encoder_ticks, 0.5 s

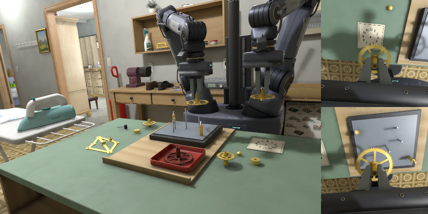R joints -25 28 12 94 -23 72 47, 410 -25 161, 0 0 -100, -1 -100 0, 11. L joints -21 10 -8 103 -19 73 20, 396 195 180, 0 0 -100, 0 -100 0, 11. Torso joints 484. Base. Camera 1162 298 311, -82 -53 -22, -53 85 -8
1758,2365,2184,3120,1789,2872,2579,11,1807,2161,1958,3219,1833,2878,2271,11,484,0,0,2048

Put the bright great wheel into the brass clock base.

1764,2395,2171,3181,1772,2782,2600,0,1807,2161,1958,3219,1832,2878,2271,0,484,0,0,2048
